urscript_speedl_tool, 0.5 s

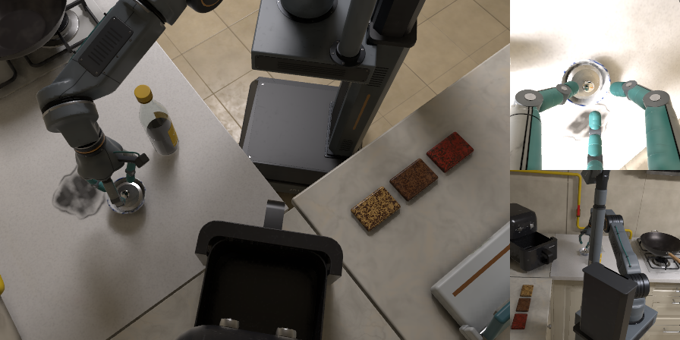R -300 865 307, 6 97 -22, -64 -13 -76, 47, tips 0 -33 146, 26 15 146, -27 16 146. Camera 954, -1 93 37, 100 1 0

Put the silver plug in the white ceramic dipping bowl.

speedl(in_tool([0.011, 0.006, -0.105, 0.00, 0.00, 0.00]), a=5)
rq_move(166)
set_thumb([0.000, 0.000, 0.000])
set_index([0.000, 0.000, 0.000])
set_middle([0.000, 0.000, 0.000])
